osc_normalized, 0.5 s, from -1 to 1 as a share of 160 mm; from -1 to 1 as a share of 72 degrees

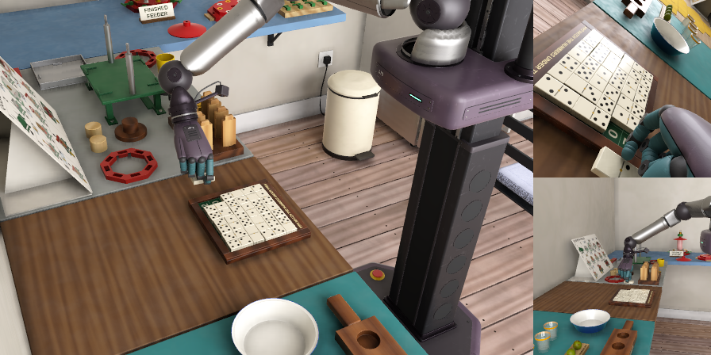R 512 -175 44, 0 0 -100, 4 100 0, 10, tips 18 29 107, 18 64 108, 7 44 64, -10 41 58, -21 40 52. Base. Camera 910 896 869, -38 -72 -58, -89 45 3

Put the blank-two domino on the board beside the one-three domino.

[0.027, 0.252, -0.066, -0.003, -0.007, 0.020, 1.00, 0.000, 0.000, 0.000, 0.000, 0.000, 0.000, 0.000, 0.006, -0.001, -0.004, 0.015, -0.012, -0.002, 0.006, -0.006, 0.000, 0.000, 0.000]
